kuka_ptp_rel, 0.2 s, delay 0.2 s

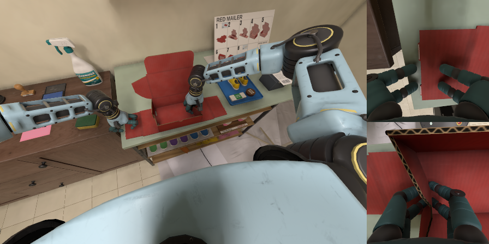R joints 97 40 -124 99 -88 58 149, 464 -157 22, 0 0 -100, 4 100 0, 0, tips 17 -5 130, 19 8 131, -19 8 129, -19 -5 129. L joints 93 39 -122 96 -89 57 -35, 467 195 -4, 0 -10 -100, -2 -100 10, 35, tips 19 26 111, 19 -25 110, -19 -25 110, -19 26 111. Torso joints 703. Base. Head -17 61. Camera 116 23 573, 46 -17 -87, -30 -95 3

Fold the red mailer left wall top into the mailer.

R: PTP_REL {A1 -0.03, A2 -0.01, A3 0.01, A4 -0.07, A5 0.04, A6 0.00, A7 -0.07}
L: PTP_REL {A1 -0.45, A2 -0.30, A3 0.51, A4 -0.22, A5 0.67, A6 -0.45, A7 -0.21}
L: GRIP(37.8)
L: SET_index({index_x 0.0, index_y -1.2, index_z 0.0})
